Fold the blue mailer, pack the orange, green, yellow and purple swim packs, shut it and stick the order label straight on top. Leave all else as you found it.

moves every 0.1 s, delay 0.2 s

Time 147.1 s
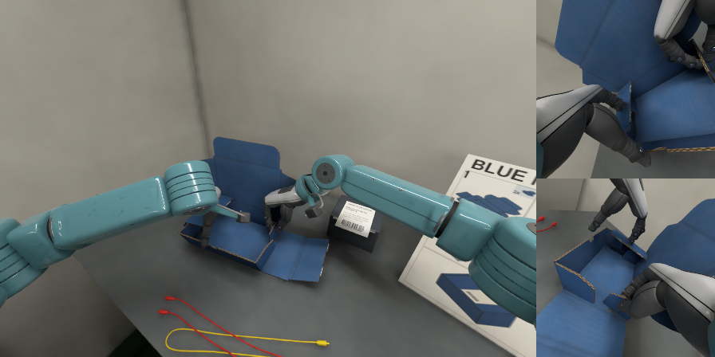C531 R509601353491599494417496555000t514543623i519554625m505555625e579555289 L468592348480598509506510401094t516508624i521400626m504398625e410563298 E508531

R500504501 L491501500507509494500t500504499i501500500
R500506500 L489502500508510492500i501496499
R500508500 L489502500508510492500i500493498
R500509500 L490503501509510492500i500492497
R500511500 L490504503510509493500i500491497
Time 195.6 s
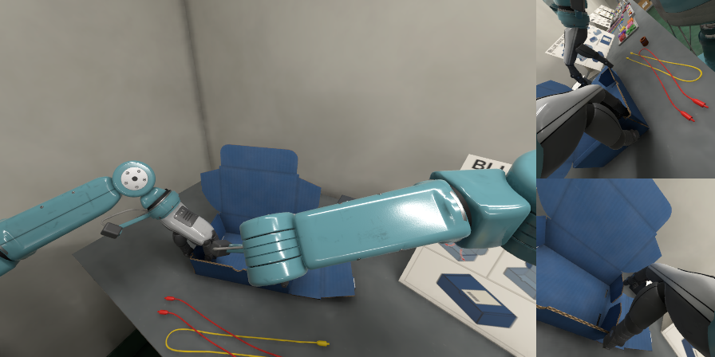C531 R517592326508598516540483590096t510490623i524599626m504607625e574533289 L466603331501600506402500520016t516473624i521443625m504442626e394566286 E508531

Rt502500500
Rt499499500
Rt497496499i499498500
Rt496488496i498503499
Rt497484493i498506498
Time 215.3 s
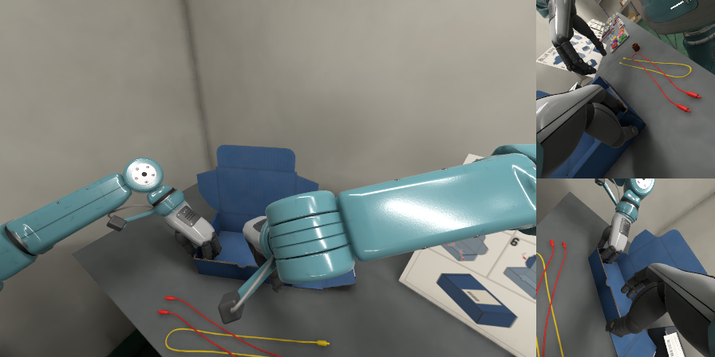C531 R502585312510599511454495589054t515508625i521577625m504578625e581526286 L466604332501600502405500532002t517466623i521448624m504450623e398567289 E508531

R488506492500481497500t500502500i500501500m500501500 L500515500496501501500
R487506492500480497500t499500500m500503500 L500515499496501501500
R488507493500481497500e498501501 L500515499
R489510494500482498500t500498500e497502501
R490513495500484498500 L500515499499500501500
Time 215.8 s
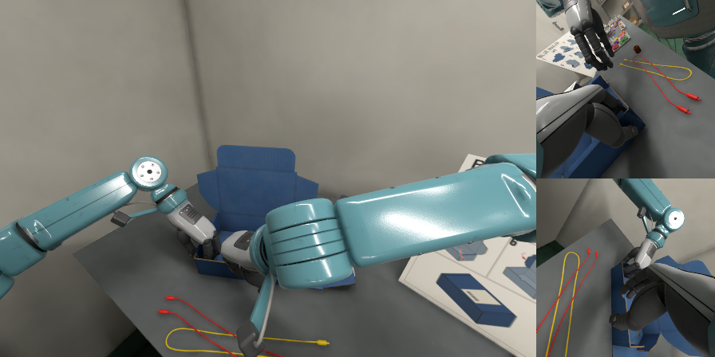C531 R496587308510598515428497569042t515518624i521575625m504576625e581529287 L466605332500600497405501532002t517466623i521448624m504450622e400567291 E508531

R492518497499488499500
R495525499499491499500
R497523500500494499500
hold
hold
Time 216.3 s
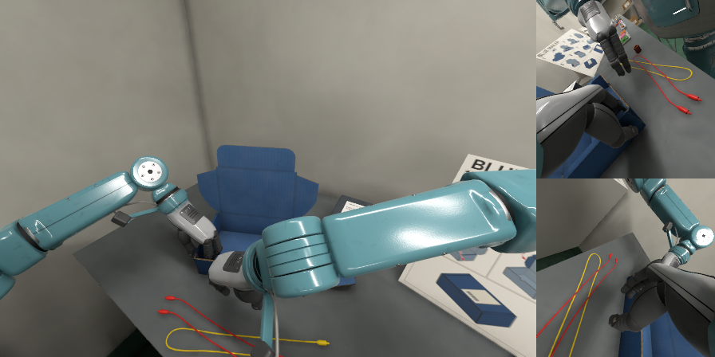C531 R491597305510598517412500547046t515516624i521577625m504577625e580533289 L466605332500600497405501532002t517466623i521448624m504450622e400567291 E508531

R500501502
hold
R501498502
R505484506499499501500
R511471513498498501500
R518471521497497501500
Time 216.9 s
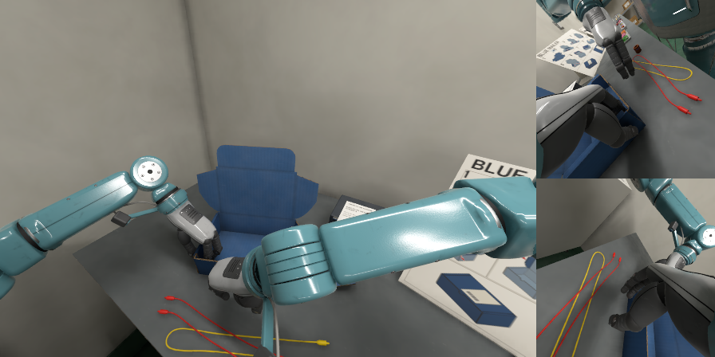C531 R491598305510598518411500546046t515516624i521577625m504577625e580535289 L466605332500600497405501532002t517466623i521448624m504450622e400567291 E508531

R523478527496496502500
R528487533495494502500
R532493537494493502500
R534498540493492502500
R534500541493492503500
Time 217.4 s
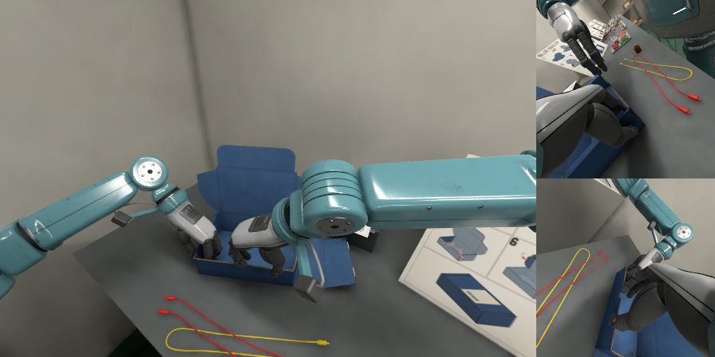C531 R499587314506599514409500542046t515516624i521577625m504577625e591530285 L466605332500600497405501532002t517466623i521448624m504450622e400567291 E508531

R532502541494493502500e503516501
R529505539495494502500
R523510535497495501500
R518516529498497500500
R511520521499498500500
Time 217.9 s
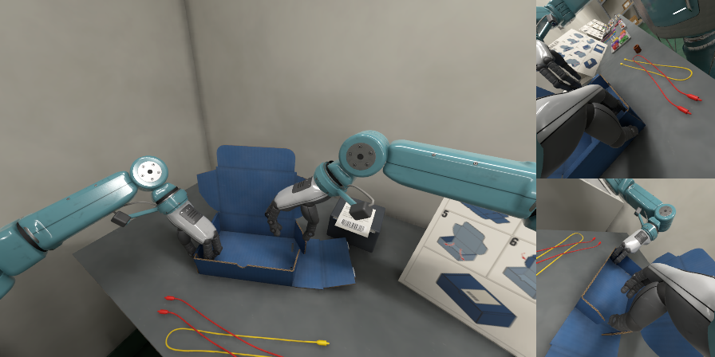C531 R518586336500600502404500529046t515516624i521577625m504577625e595539284 L466605332500600497405501532002t517466623i521448624m504450622e400567291 E508531

R506524514
R503527508
R501526504
R499517502
hold
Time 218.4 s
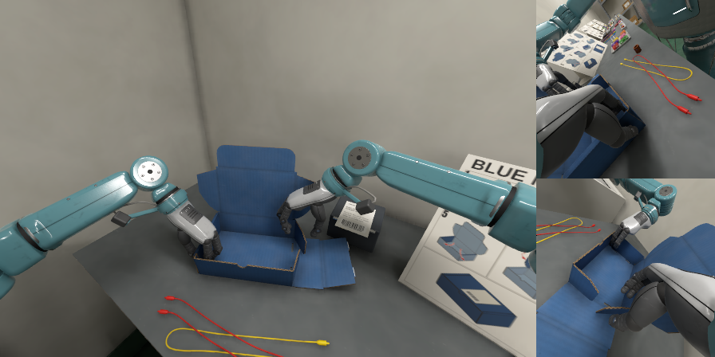C531 R523596345499600500403499525046t515516624i521577625m504577625e591548286 L466605332500600497405501532002t517466623i521448624m504450622e400567291 E508531

hold
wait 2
R500501502
R500501503
hold
R500502502
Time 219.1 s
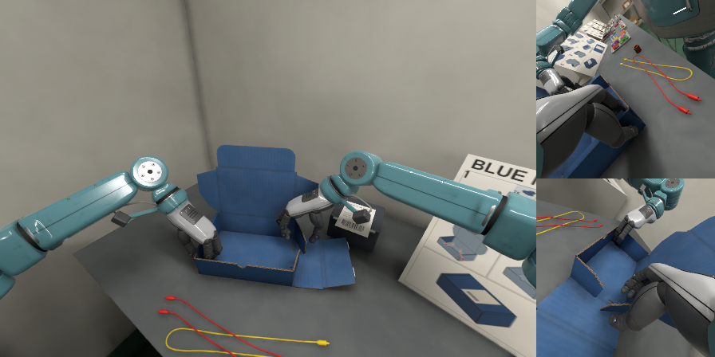C531 R523600345500600500403500525046t515516624i521577625m504577625e591550286 L466605332500600497405501532002t517466623i521448624m504450622e400567291 E508531

hold
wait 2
R499501501t500506500i500495500m500495500
R498501502
R498501502i500495500m500495500
R498501502t500504500i500495500m500495500
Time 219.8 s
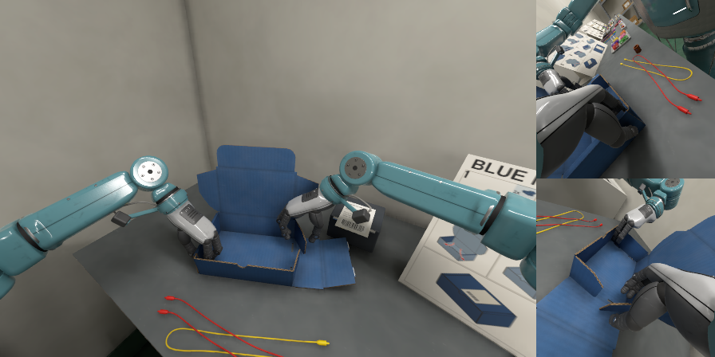C531 R523600345499600500403499525041t515519624i521575626m504575625e591550286 L466605332500600497405501532002t517466623i521448624m504450622e400567291 E508531

R498501501t500504500i500495500m500495500
R498501502t500504500i500495500m500495500
R498502502t500504500i500495500m500495500e498496501
R498502502t500504500i500495500m500495500
R498501502t500504500i500494500m500495500
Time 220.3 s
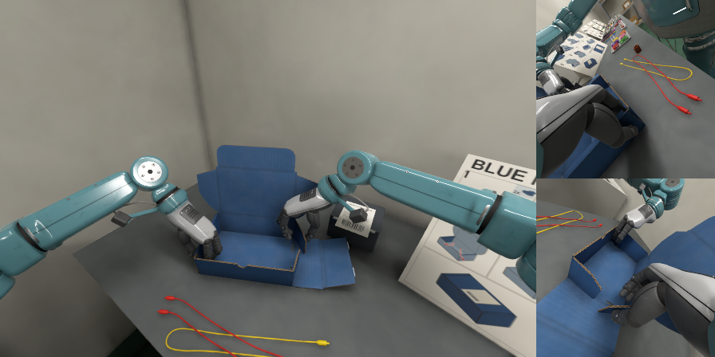C531 R522600346499600500403499525027t515525624i521567626m504567625e590550287 L466605332500600497405501532002t517466623i521448624m504450622e400567291 E508531

R498501501t500505500i500494500m500495500
R498502501t500505500i500494500m500495500
R498502502t500505500i500494500m500495500
R497502502t499505500i500494500m500495500
Rt499505500i500494500m500495500
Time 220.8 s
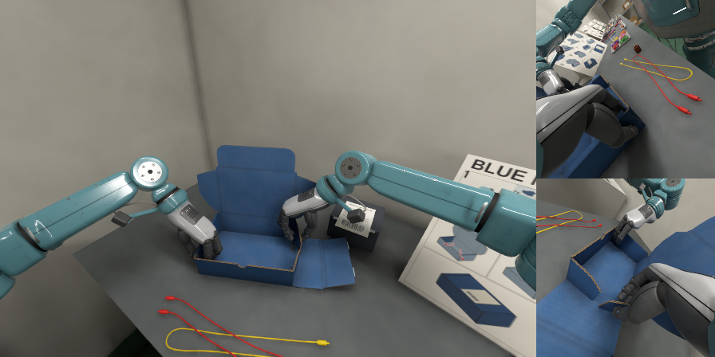C531 R521600346500600500403500525013t516531625i521558626m504560625e589549287 L466605332500600497405501532002t517466623i521448624m504450622e400567291 E508531

Rt500505500i500495500m500495500
Rt500506500m500495500
Rt500502499i500497499m500499499
Rt501513495i499490496m500496497
Rt503525489i498483492m500492495
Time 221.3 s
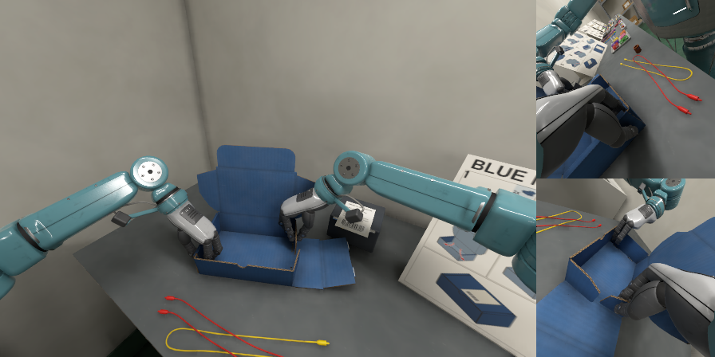C531 R520600346499600500403499525001t515537625i521552626m504554626e588549287 L466605332500600497405501532002t517466623i521448624m504450622e400567291 E508531

Rt504532484i498479489m501489494
hold
Rt504531484m501489494
Ri498479489
Rt505531485i498479489
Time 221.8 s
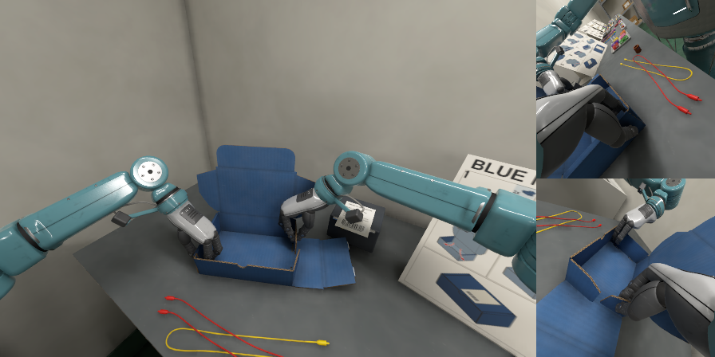C531 R520601346499600500403499525000t515539624i521550625m505553625e588549287 L466605332500600497405501532002t517466623i521448624m504450622e400567291 E508531

hold
R500501499500502500500
R502501493500505500500
R503501487499507500500
R503501485499508500500
R502501486500508500500 L499515499
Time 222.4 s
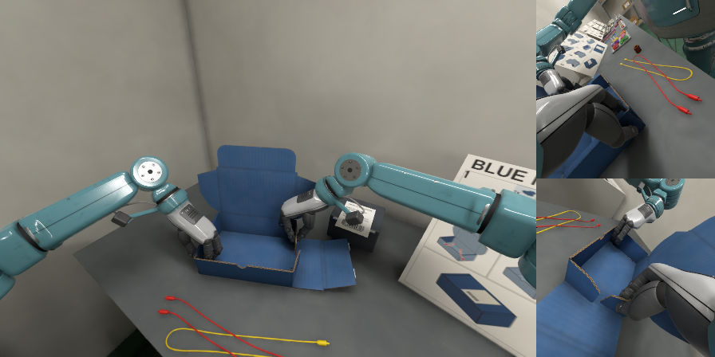C531 R521601344499600500404499528000t514539624i521550625m505553625e591549286 L466605332500600497405501532002t517466623i521448624m504450622e400567291 E508531

R501501487500507500500
R499502489500505500500
R497503492499503500500
R495505495499502500500
R495506497
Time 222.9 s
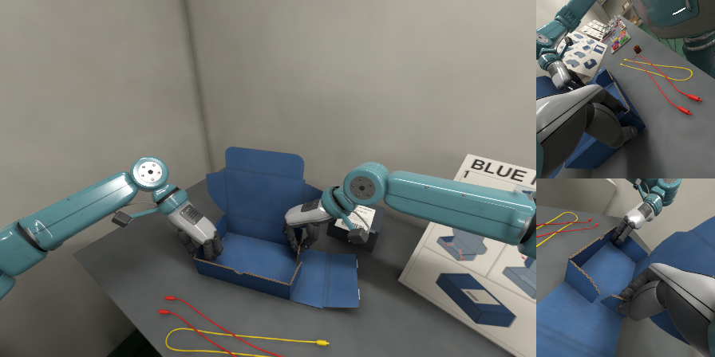C531 R522601337499600500409499541000t515539624i521550625m505552624e598546283 L467605332500600497405501532003t516466623i521448624m504448623e400567291 E508531

R495509497t505531484m500492496
R496511498
R497514498
R498514499
R499515499499499499500
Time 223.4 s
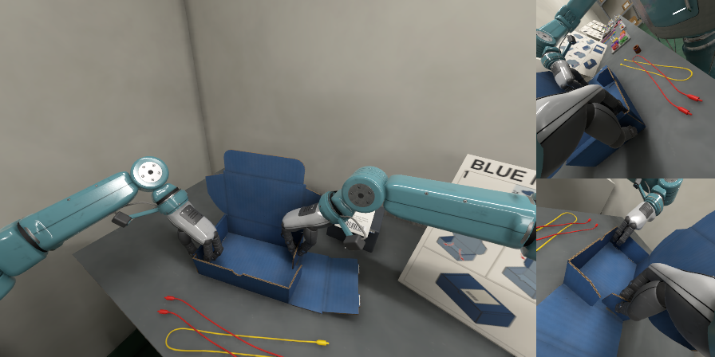C531 R520602336499600501410499543000t515539624i521550625m504551624e598546283 L467605332500600497405501532003t515466623i521448624m504448623e400567291 E508531

hold
hold
R500509500t503524489i498483492m501495497e499499501
R501505500t501509497i500494498m500498499
R501504499498500499500t500499500i499501500m500501500
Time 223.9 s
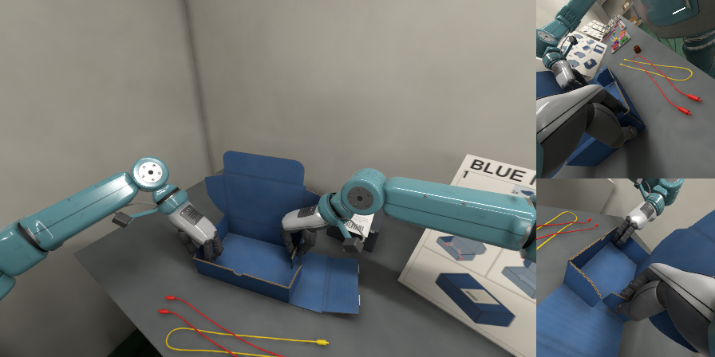C531 R520602336499600502410498543000t515539624i521550625m504550623e598547283 L467605332500600497405501532003t515466623i521449624m504448623e400567292 E508531

R501504498498500499500i499501500
R502503497t500499500i500502500m500502500
R502501496t501499500i500503500m500502500
R501499492t501495500i499508500m500506500
R499498488t501488500i500514500m500511500
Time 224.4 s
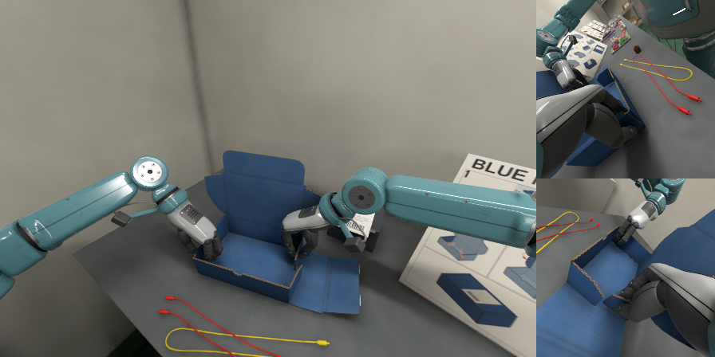C531 R521602334500600500410500543002t515536624i521552626m504552624e599545282 L467604332500600497405501532003t515466623i521448624m504448623e400567291 E508531

R497499482500499499500t500486500i500516500m500516501
R496500478t500491500
R494501474501500498500m500507501
R493501474501500498500e503489497
R495501483i500501500
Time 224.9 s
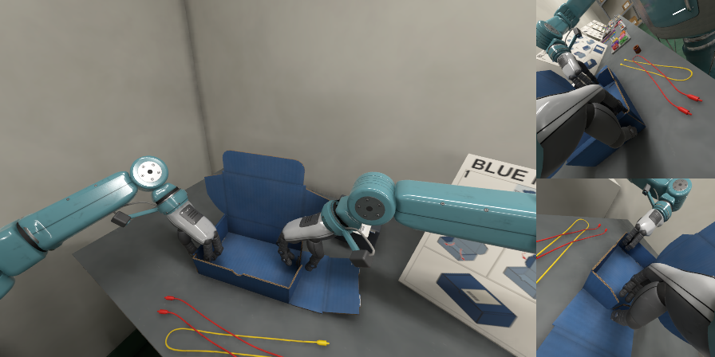C531 R520601326501600500409501542031t515523624i521569626m504568624e602543280 L467605332500600497405501532003t515466623i521448624m504448623e400567291 E508531

hold
hold
hold
hold
R499501502t500505500i500494500m500496500
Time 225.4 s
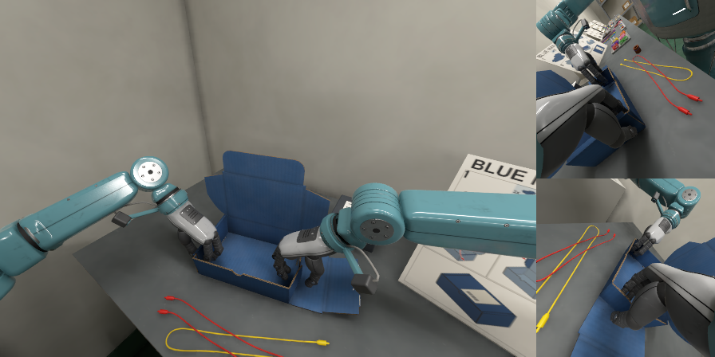C531 R518601318503600501409502542034t515522624i521571626m504570625e604540279 L467605332500600497405501532003t515466623i521448624m504448623e400567291 E508531

R498501502
Ri500494500m500496500
R498501502t499504500i500494499m500496500
R498501502i500494500m500496500
R498501502t500503500i500495500m500496500
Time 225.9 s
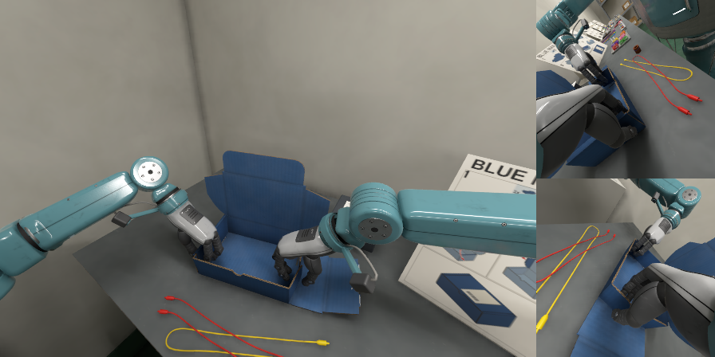C531 R518601318503600501409502542024t516527624i521565626m504566625e603540280 L467605332500600497405501532003t515466623i521448624m504448623e400567291 E508531

Rt500504500i500496500m500496500
R499501502t500504500i500494500m500496500
R499501502t500504500i500495500m500496500
Rt500504500i500495500m500496500
Rt500504500i500495500m500496500
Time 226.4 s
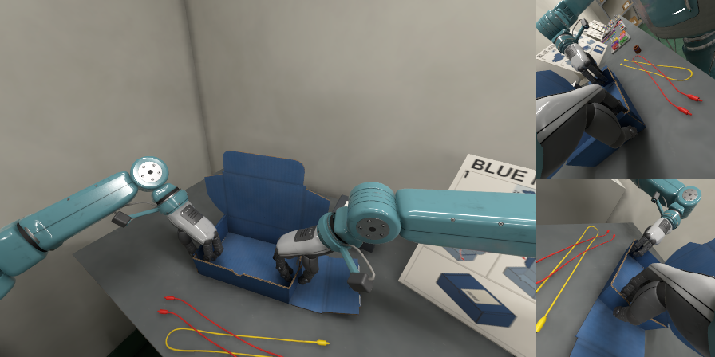C531 R517601319503600501409502542011t515532624i521556626m504560625e603540280 L467605332500600497405501532003t515466623i521448624m504448623e400567291 E508531

Rt500504500m500495500
Rt500504500m500495500
Rt500499500m500495500
R498503503t501506498i500493497m500499499
R497505505t502519493i499485494m500497497
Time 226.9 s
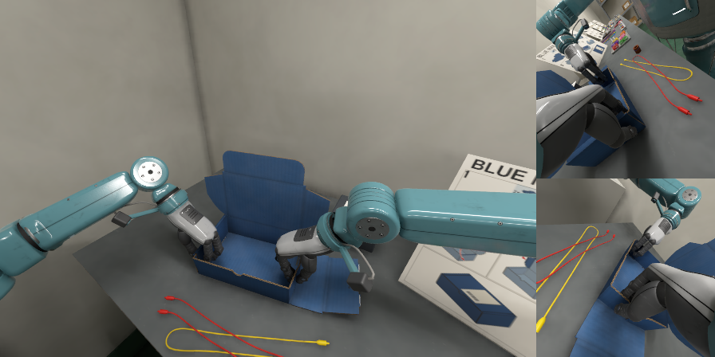C531 R517601319503600501409502542002t515536625i521552626m504553625e602540280 L467605332500600497405501532003t515466623i521448624m504448623e400567291 E508531

R497507505t503530486i498479490m501493495
R498508505t504532484i496478489m501492495
R499510505t504531485m501491496
R500511504m500491495
R501512503m500490495
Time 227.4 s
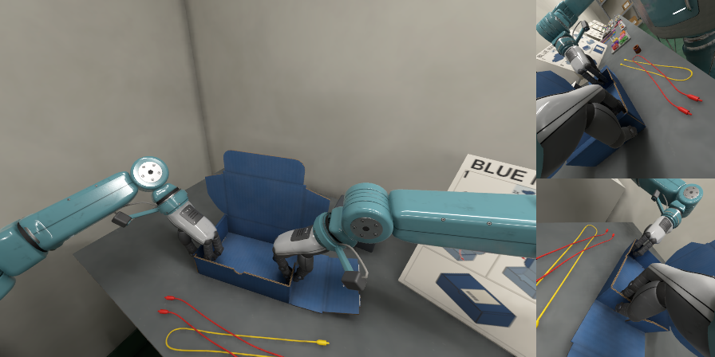C531 R516603320502600501409502542000t515538624i521549625m505552624e601541281 L467605332500600497405501532003t515466623i521448624m504448623e400567291 E508531

R501513503
hold
R502513502
hold
hold
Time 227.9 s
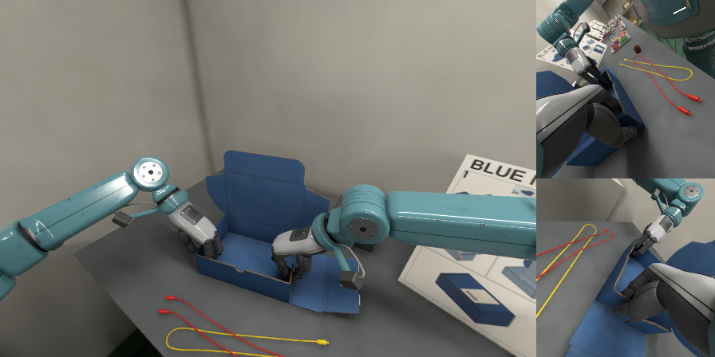C531 R515603321502600501409501542000t514538624i521548625m505553624e601542282 L467605332500600497405501532003t515466623i521448624m504448623e400567292 E508531

R503508502t502516494i498489495m500495498
R502504502498500498500t501500500i500499500m500499500
Rt500499500i501501500m500501500
R501502503t500499500i501501500m500502500
R502491503t500499499i500503500m500503500
R502478504t500499499i501507502m500504500
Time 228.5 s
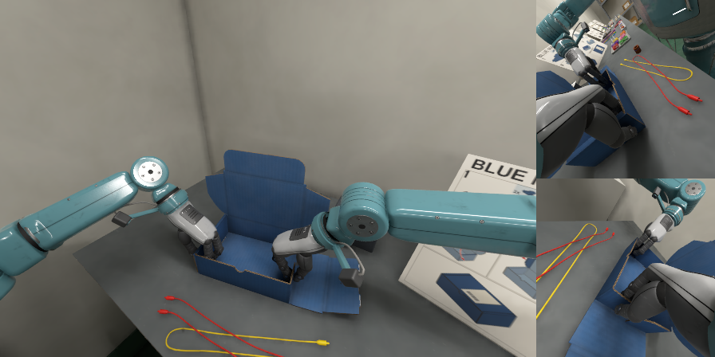C531 R516603321503600500409503542000t514535624i521549625m505553625e600542282 L467605332500600497405501532003t515466623i521448624m504448623e400567291 E508531

R499471505t500494499i501516500m500509500
R497471508500502500500t501487500i501524498m500514501e496482500
R490475514501504500500t501485500i500521498m500515500
R482478520502507499500t501491501i500513500m499511501
R475481526503509499500t500498500i499504501
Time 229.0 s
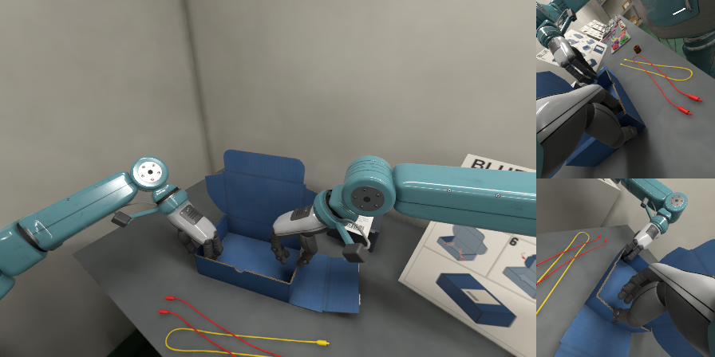C531 R516593322503600500410503543019t514528624i522561625m505563625e600537281 L467605332500600497405501532003t515466623i521448624m504448623e400567291 E508531

R472484529504510499500
R481491520503507499500t500501500
R492498508
R500501502500501500500
hold
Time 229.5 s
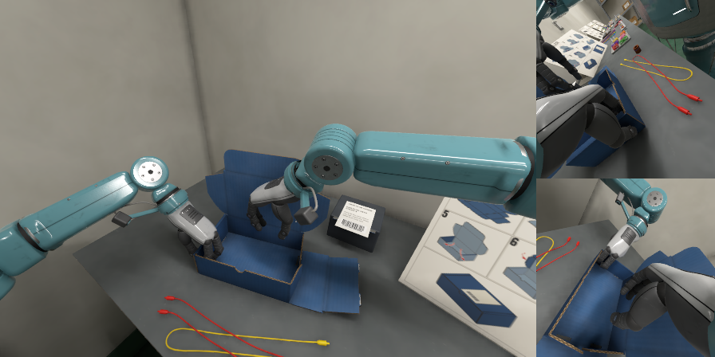C531 R505583334505600504417502555038t515520624i521573625m504573626e587530286 L467605332500600497405501532003t515466623i521448624m504448623e400567291 E508531

hold
Rt505502501i501504501m500501500
Rt529516498i502520500m500512502
Rt548537486i503542493m500532502
Rt547555468i504557477m500564488
Rt520563456i504544477m501563477
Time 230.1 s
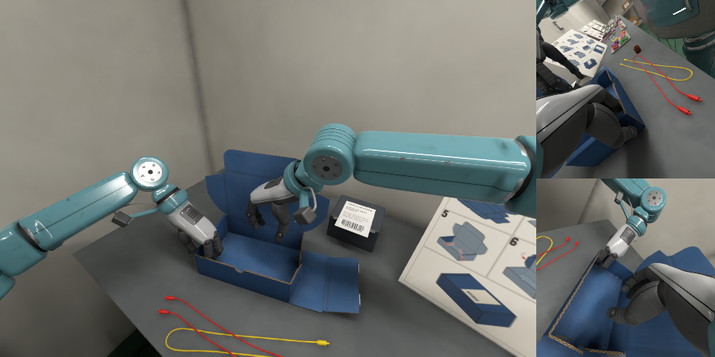C531 R505583334505600504417502556041t533528625i522586626m504581627e587530286 L467605332500600497405501532003t515466623i521448624m504448623e400567291 E508531

Rt494551462i502524483m501538481
Rt486530477i501509492m500518485
Rt490511492i500497503m500506495
Rt499495506i498461518m500478514
Rt498483517i496416503m500420517
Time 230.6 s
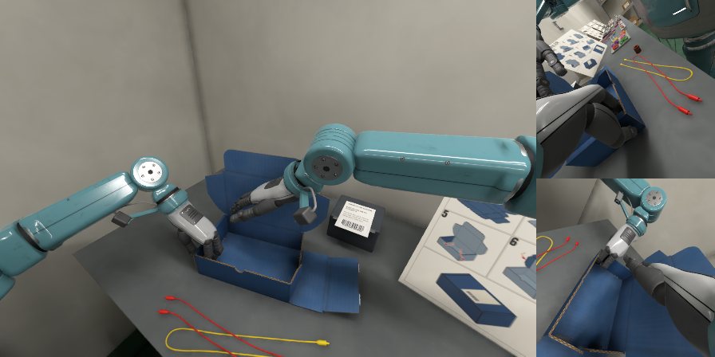C531 R505583334505600504417502556028t561602575i526639602m504650606e587530286 L467605332500600497405501532003t515466623i521448624m504448623e400567291 E508531

Rt488472523i495412462m501393478
R499501502t476470519i496446445m501421441
Rt479482511
Rt488489504
Ri500501496m500501493
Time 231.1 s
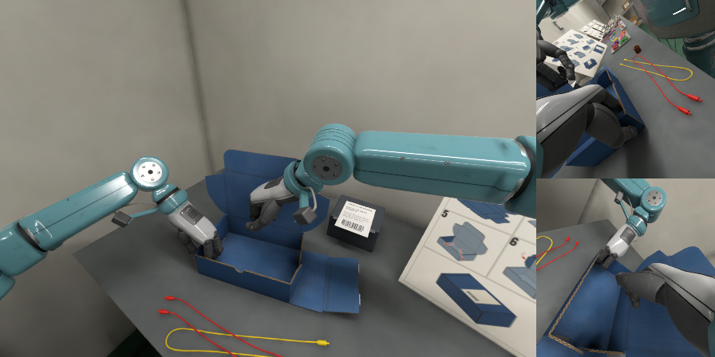C531 R505583334505600504417502556000t542573600i521541572m505540579e587530286 L467605332500600497405501532003t515466623i521448624m504448623e400567291 E508531

Rt499497501m500500497
R491503508501499500500
R474506520503498499500t499499500i500500499e470502509
R461509528505498498500t501499499
R457509531505498497500t500500499
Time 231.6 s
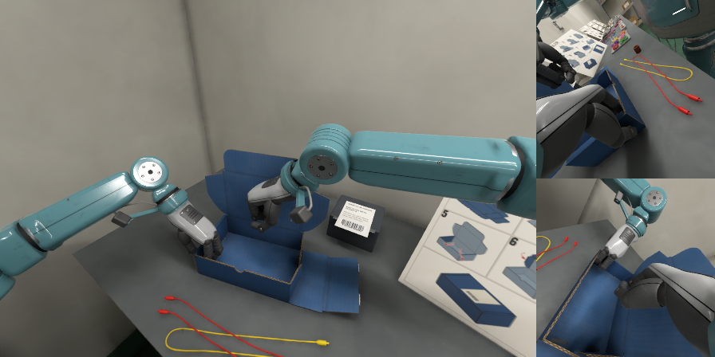C531 R502583336505600506416501555000t535566602i521542564m505540564e585531287 L466605332500600497405501532003t515466623i521448624m504448623e400567291 E508531

R459509530505498498500t499500500
R461509528505498498500e449521504
R465512524505498499500e453521501
R469514519
R478514513502500500500
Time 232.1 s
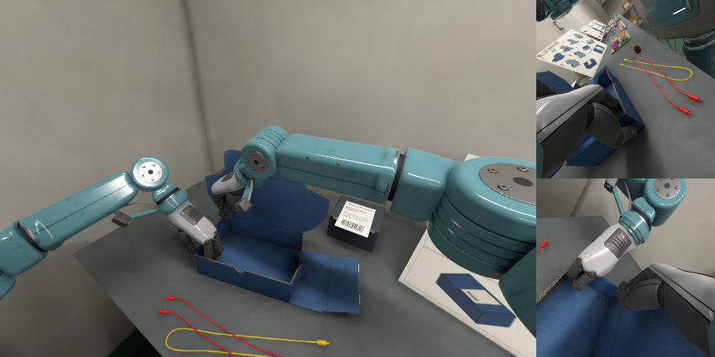C531 R482587350509599514414501552000t535565602i521542564m505540564e559537291 L467605332500600497405501532003t515466623i521448624m504448623e400567291 E508531

R489514506
R497514503
R499513502501500500500
R499511502
hold
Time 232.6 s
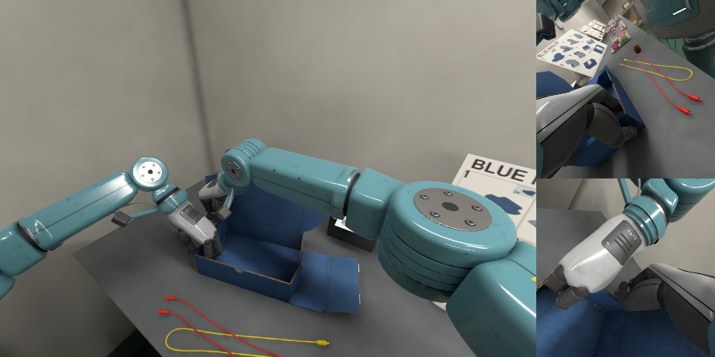C531 R474594354509598516414500551000t535565602i521542564m505540564e546543290 L467605332500600497405501532003t515466623i521448624m504448623e400567291 E508531

hold
hold
R501503501
R501506501
R501508501
R501508501
